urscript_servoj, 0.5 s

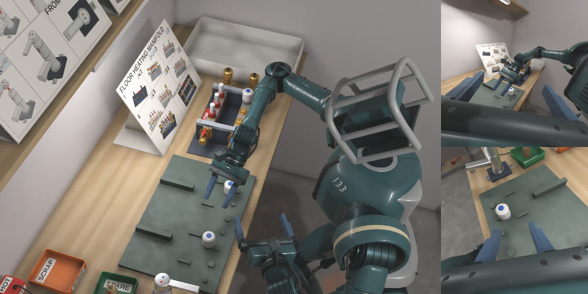R joints 77 51 -85 124 -111 45 17, 435 -44 916, 34 63 -69, 88 -48 -1, 54. L joints 12 39 21 137 -63 72 -31, 321 160 1113, 23 -97 -7, -97 -22 -12, 110. Torso joints 331. Base. Camera 431 953 2241, 0 -68 -74, -100 -5 4
servoj([1.3518, 0.8871, -1.4856, 2.1665, -1.9326, 0.7939, 0.2901]) # right
rq_move(131) # right
servoj([0.2131, 0.6755, 0.3736, 2.3942, -1.1073, 1.2592, -0.5420]) # left
rq_move(0) # left
set_torso([0.331])
set_base([0.000, 0.000, 0.0000])

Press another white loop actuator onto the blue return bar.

servoj([1.3399, 0.5884, -1.5178, 1.9388, -1.9109, 0.7676, 0.1958]) # right
servoj([0.2157, 0.6769, 0.3726, 2.3942, -1.1065, 1.2583, -0.5401]) # left
set_base([0.000, 0.000, 0.0001])
